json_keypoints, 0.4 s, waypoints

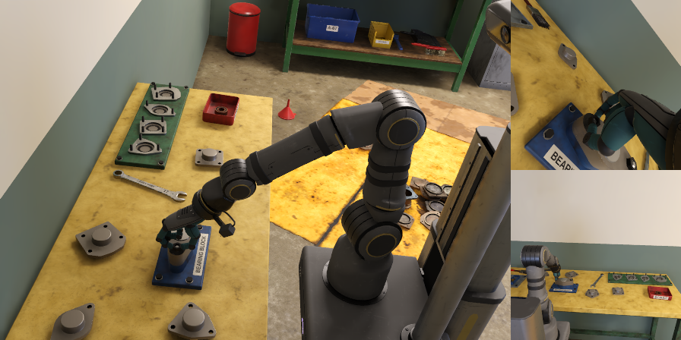R 461 48 67, 2 0 -100, 100 3 2, 4, tips 15 27 90, 15 50 91, 6 37 53. Base. Camera 350 812 836, -3 -81 -58, -99 -4 11
{"arm": {"points": [457.7, 48.1, 186.9, 448.7, 47.5, 66.6, 472.5, 48.3, 67.2], "thumb": [14.7, 27.3, 89.6], "index": [15.0, 50.4, 91.4], "middle": [5.8, 37.1, 53.4]}, "base": [0.0, 0.0, 0.000]}

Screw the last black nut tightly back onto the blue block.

{"arm": {"points": [455.9, 50.5, 187.5, 450.4, 53.7, 67.2, 467.3, 43.0, 67.9], "thumb": [16.7, 40.8, 82.7], "index": [19.0, 35.3, 82.4], "middle": [5.7, 37.1, 53.3]}, "base": [-0.1, 0.1, 0.000]}
